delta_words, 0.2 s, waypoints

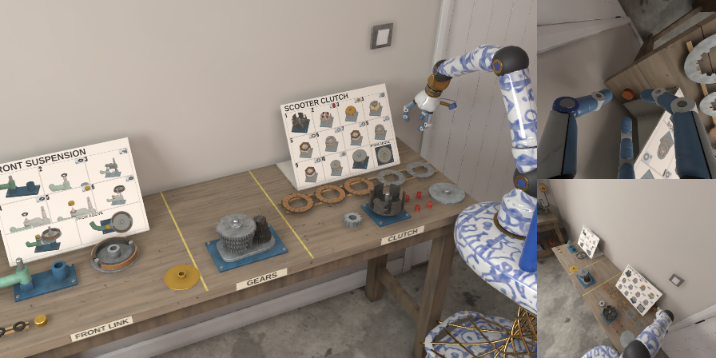R 535 1028 1896, -18 93 32, -68 11 -72, 48, tips 0 -32 146, 27 16 147, -28 16 147. Base. Camera 1162, -1 56 83, 100 2 0

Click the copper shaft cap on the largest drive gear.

R left 25 down 29 away 31 tipnear 6 ccw 3 tipright 2 open 1t500500500i500500500m500500500
